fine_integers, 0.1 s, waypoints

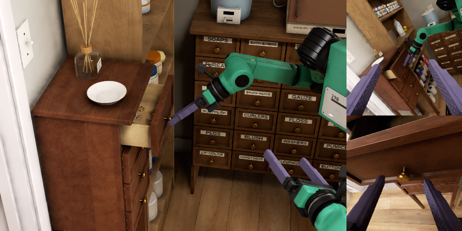R 354 -449 19, 72 -36 -59, -65 -64 -40, 64. L 430 59 254, -32 -95 -7, -85 32 -43, 80. Camera 1131 664 1016, -46 -67 -59, -82 57 0
35423,-44862,1929,-24449,13131,-14091,6422,42969,5874,25359,7051,-16631,12603,8000

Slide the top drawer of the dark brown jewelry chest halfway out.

31246,-42832,2018,-24531,12986,-14005,8000,42910,5898,25366,7036,-16640,12618,8000
